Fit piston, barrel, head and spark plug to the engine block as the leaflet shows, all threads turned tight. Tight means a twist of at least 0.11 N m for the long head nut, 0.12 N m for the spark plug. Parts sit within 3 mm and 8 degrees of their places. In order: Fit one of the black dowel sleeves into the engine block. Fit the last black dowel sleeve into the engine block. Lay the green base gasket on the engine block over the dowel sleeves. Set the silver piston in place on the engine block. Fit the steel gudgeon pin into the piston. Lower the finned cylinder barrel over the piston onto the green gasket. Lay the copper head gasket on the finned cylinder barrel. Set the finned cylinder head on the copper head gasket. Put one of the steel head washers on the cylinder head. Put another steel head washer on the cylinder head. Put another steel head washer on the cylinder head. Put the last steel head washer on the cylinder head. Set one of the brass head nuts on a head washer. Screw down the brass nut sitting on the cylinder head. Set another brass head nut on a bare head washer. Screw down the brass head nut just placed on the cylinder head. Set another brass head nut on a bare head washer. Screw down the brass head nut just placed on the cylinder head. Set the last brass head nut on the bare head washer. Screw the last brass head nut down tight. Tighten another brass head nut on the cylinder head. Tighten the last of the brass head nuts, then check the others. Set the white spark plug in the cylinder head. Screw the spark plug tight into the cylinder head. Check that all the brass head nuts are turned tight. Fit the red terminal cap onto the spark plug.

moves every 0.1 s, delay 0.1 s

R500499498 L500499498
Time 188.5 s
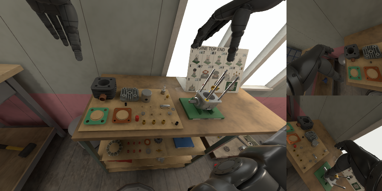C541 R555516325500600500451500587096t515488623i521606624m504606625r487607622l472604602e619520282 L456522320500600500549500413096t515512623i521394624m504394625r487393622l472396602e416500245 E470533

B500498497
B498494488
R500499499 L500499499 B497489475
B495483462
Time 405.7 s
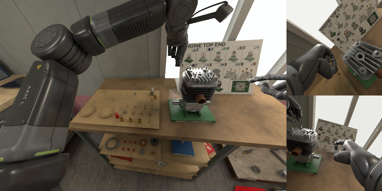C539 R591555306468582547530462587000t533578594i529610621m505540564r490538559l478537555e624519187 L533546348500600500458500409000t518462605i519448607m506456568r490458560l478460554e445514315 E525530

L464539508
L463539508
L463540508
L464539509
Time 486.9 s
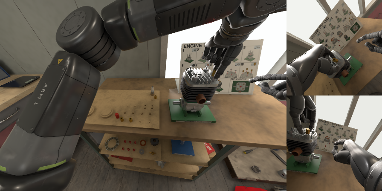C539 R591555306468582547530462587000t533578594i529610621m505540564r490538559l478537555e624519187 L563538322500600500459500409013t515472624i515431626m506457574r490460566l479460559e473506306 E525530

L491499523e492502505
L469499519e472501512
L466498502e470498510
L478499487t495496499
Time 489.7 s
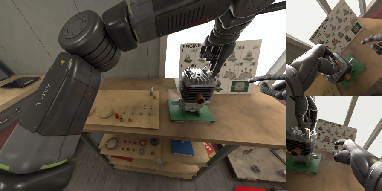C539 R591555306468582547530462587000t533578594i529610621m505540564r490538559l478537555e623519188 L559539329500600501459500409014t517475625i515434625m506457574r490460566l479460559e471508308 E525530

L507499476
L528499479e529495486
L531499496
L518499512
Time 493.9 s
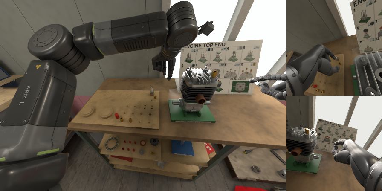C539 R592555306468582547530462587000t533578594i529610621m505540564r490538559l478537555e624519187 L522556348511599508536503407015t515475624i515432625m506457574r490460566l479460559e447513315 E525530

L479542511501477496500
L478543511501477496500
L479541511501478497500
L481537510501480497500e501516507
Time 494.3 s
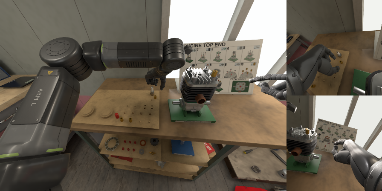C539 R591555306468582547530462587000t533578594i529610621m505540564r490538559l478537555e624519187 L514573353513598513563502423015t515475624i515432625m506457574r490460566l479460559e446520318 E525530

L485529507501483497500
L489519505501488498500
L493510502500494499500
hold
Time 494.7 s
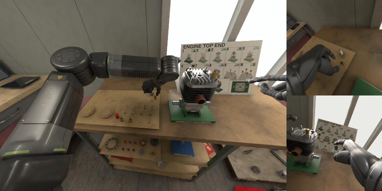C539 R592556306468582547530462587000t533578594i529610621m505540564r490538559l478537555e624519187 L510582356513598516576501435015t515475624i515432625m506457574r490460566l479460559e446524320 E525530

hold
hold
L503505504
L507512509
L507517509
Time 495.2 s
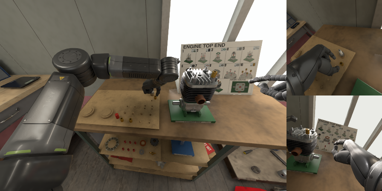C539 R592555306468582547530462587000t533578594i529610621m505540564r490538559l478537555e624519187 L511584357513598516576500435015t515475624i515432625m506457574r490460566l479460559e446525320 E525530

L504517505
L501515502
L499513500
L499508499
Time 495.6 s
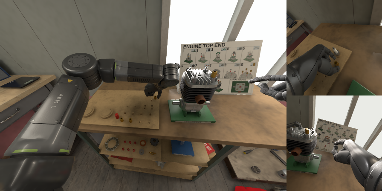C539 R592556306468582547530462587000t533578594i529610621m505540564r490538559l478537555e624519187 L513592359513598516576500435015t515475624i515432625m506457574r490460566l479460559e449530322 E525530

hold
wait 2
Lt501494500i500504500
hold
Lt500495500i500505500
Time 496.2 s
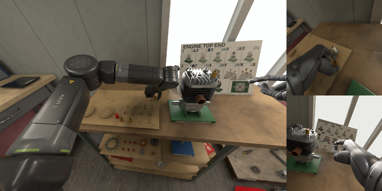C539 R592556306468582547530462587000t533578594i529610621m505540564r490538559l478537555e624519187 L513593359513598516576500435014t515473624i515432625m506457574r490460566l479460559e449531322 E525530

Lt500496500i500505500
Lt500496500i500505500
Lt500496500i500505500
Lt499496500i500505500
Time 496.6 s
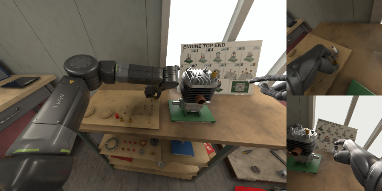C539 R592556306468582547530462587000t533578594i529610621m505540564r490538559l478537555e624519187 L513593359513598516576500435004t515467624i516439626m506457574r490460566l479460559e449531322 E525530

Lt500497499i500503499
Lt501492497i501508497m500500498r500499499l500500499
Lt502487495i502513495m500500497r500500497l500500497
Lt502486495i502513495
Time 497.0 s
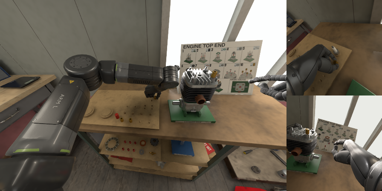C539 R592556306468582547530462587000t533578594i529610621m505540564r490538559l478537555e624519187 L513593359513598516576500435002t515466624i516441625m506457573r490460565l479460559e449531322 E525530

Li502513495m500500497r500500497l501500497
Lm500500497r500500497
Lt501486496m500500497l501499498
Lm500500497r500500497l500500498
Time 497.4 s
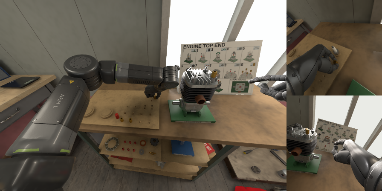C539 R592556306468582547530462587000t533578594i529610621m505540564r490538559l478537555e624519187 L513593359513598516576500435001t515465624i516441625m506456570r490460562l479460555e449531322 E525530

L499497500
L499489500t502486495m500500497r500499497l500500498
L499478500e500489497
L498469499m500500497l500499498e499483495
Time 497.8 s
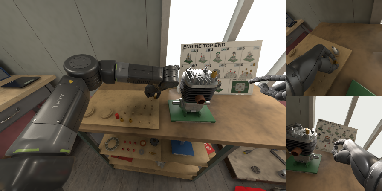C539 R592556306468582547530462587000t533578594i529610621m505540564r490538559l478537555e624519187 L513590359513598516576500435001t515465624i516441625m506456566r490460558l479460553e449529321 E525530

L499463499e499480493
L499453499m500499498r500499499l500499499
L500447499e502472488
L504442497500503500500e504466484
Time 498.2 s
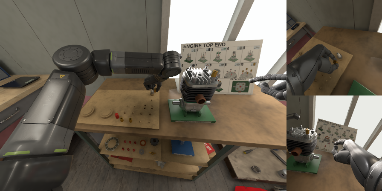C539 R591555306468582547530462587000t533578594i529610621m505540564r490538559l478537555e624519187 L513574359513598516576500435001t515465624i516441625m506455564r490459557l478459551e449519318 E525530

L510444494500506500500m500500499r499499499e507469484
L520449489500512500500
L529456485500517500500
L535462482500521500500
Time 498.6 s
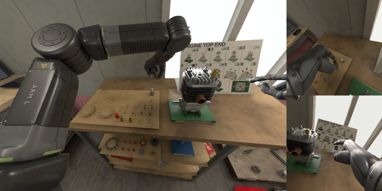C539 R591555306468582547530462587000t533578594i529610621m505540564r490538559l478537555e624519187 L518553356515598514568500427002t515465624i516441625m506455563r490458556l478459551e452509312 E525530

L537466480500523500500
L538467480500523500500e516489490
L538468480500523499500e518488489
L536470481500522499500
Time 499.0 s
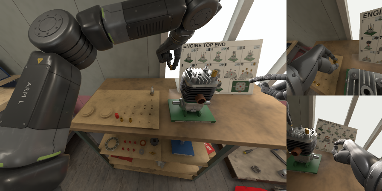C539 R591555306468582547530462587000t533578594i529610621m505540564r490538559l478537555e624519187 L532541349518598509546500411002t515465624i516441625m506455563r490458556l478459551e457505309 E525530

L533474483500520499500
L523488488500514500500
L512501493500508499500
L503506498
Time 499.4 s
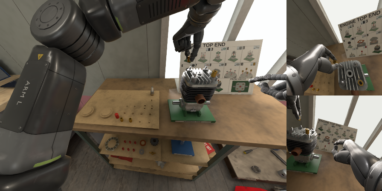C539 R591555306468582547530462587000t533578594i529610621m505540564r490538559l478537555e624519187 L546531343520598504521500402002t515465624i516441625m506455563r490458556l478459551e464503306 E525530

L499502500501501499500
hold
hold
hold
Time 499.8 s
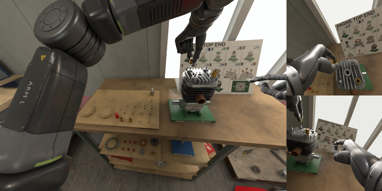C539 R591555306468582547530462587000t533578594i529610621m505540564r490538559l478537555e624519187 L547533342520598504518500402002t515465624i516441625m506455563r490458556l478459551e464503307 E525530

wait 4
L498499500
hold
hold
hold
L499503498
L499507498
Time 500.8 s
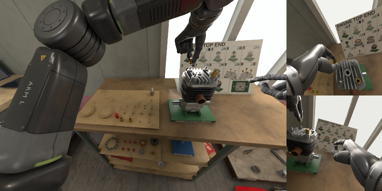C539 R591555306468582547530462587000t533578594i529610621m505540564r490538559l478537555e624519187 L547533342520598504518500402002t515465624i516441625m506455563r490458556l478459551e464504307 E525530

L499509498
L498508499
L498507499
L499506500
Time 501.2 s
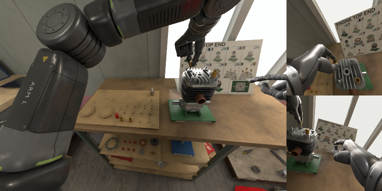C539 R591555306468582547530462587000t533578594i529610621m505540564r490538559l478537555e624519187 L547536342520598504518500402002t515465624i516441625m506455563r490458556l478459551e463505308 E525530

L499504500
hold
hold
L498500500499504500500
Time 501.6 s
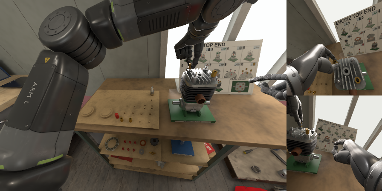C539 R591555306468582547530462587000t533578594i529610621m505540564r490538559l478537555e624519187 L547538342521598504518501402002t516465624i516441625m506455563r490458556l478459551e463506309 E525530

L498500500499509500500
L498500500500515500500e487502504
L498500500500520500500
L498500500500524500500
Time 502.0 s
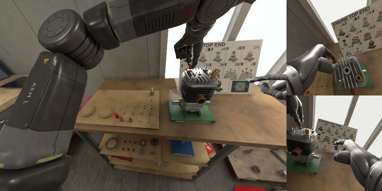C539 R591555306468582547530462587000t533578594i529610621m505540564r490538559l478537555e624519187 L547538342521598501504500400002t516465624i516442625m506455563r490458556l478459551e458507310 E525530

L498500500500526500500
L498500500500524500500
L498500500500521500500
L498500500500516500500
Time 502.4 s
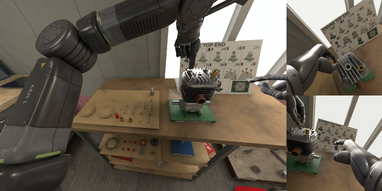C539 R591555306468582547530462587000t533578594i529610621m505540564r490538559l478537555e624519187 L547538342520598494471500404002t517465624i516441625m506455563r490458556l478459551e452512314 E525530

L498500500500511500500
L498500500500506499500
hold
hold
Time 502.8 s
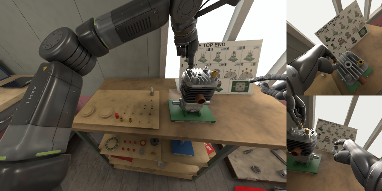C539 R591555306468582547530462587000t533578594i529610621m505540564r490538559l478537555e624519187 L547538342519598492458501409002t517465624i516441625m506455563r490458556l478459551e450514315 E525530

Lt500490497i502510497r500499500
Lt500497499i501503499r500499500
Lt500501500i500499500r500501500
Lt500501500r500501500
Lt499502500i499498500
Lt500502500
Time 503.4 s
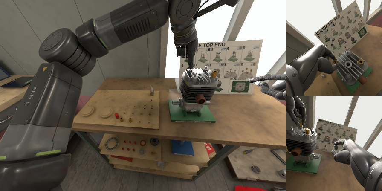C539 R591555306468582547530462587000t533578594i529610621m505540564r490538559l478537555e624519187 L547539342519598492458501409004t517467624i516440625m506455563r490458556l478459551e450514315 E525530

L499498499t500504500i500496500
Lt500503500i500497500m500500502r500500501l500501501
Lt499503500i500497500r500502503l501502503
Lm500501507r500501506l501502505
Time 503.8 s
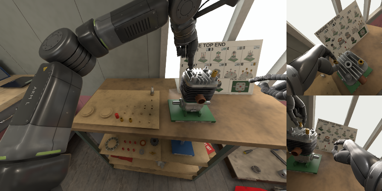C539 R591555306468582547530462587000t533578594i529610621m505540564r490538559l478537555e624519187 L547538342519598492458501409010t517471624i516436625m506455564r490458557l478459552e451514315 E525530

Lt499501500m500501504r500501504
Lm500501507
L499499499500500501500m500500505r500500502l500500502
L499499499501500503500m500500505
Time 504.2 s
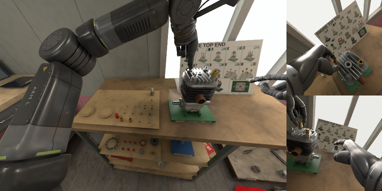C539 R591555306468582547530462587000t533578594i529610621m505540564r490538559l478537555e624519187 L547538342519598492458500409011t516472624i516434625m506457572r490460562l479461557e451513315 E525530

L499499499503500507500r500500502l500500502
L500499499505500510500r500500502e514490493
L501499498505500511500r500500502l501500502
L501500498505500510500r500500502
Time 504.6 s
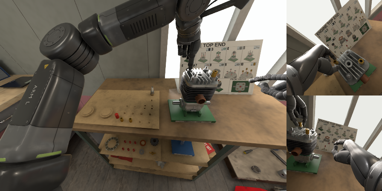C539 R591555306468582547530462587000t533578594i529610621m505540564r490538559l478537555e624519187 L547539342509600496458500409011t516472624i516434625m506457574r490460564l478461558e454511314 E525530

L498500500503500507500
L493499503502500504500
L487499504
L484499499
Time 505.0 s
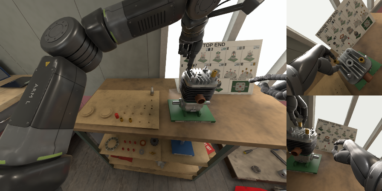C539 R591555306468582547530462587000t533578594i529610621m505540564r490538559l478537555e624519187 L545539343500600500458500409011t516472624i516434625m506457574r490460566l479461560e458509312 E525530

L488499492
L507498485
L527499484e526495493
L530500498e530497493
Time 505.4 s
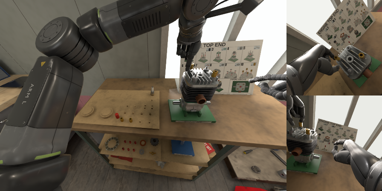C539 R591555306468582547530462587000t533578594i529610621m505540564r490538559l478537555e625519187 L545539340500600500459500409012t516472624i515432626m506457574r490460566l479461560e456509312 E525530

L520499512
L491498523
L470499520
L466499502
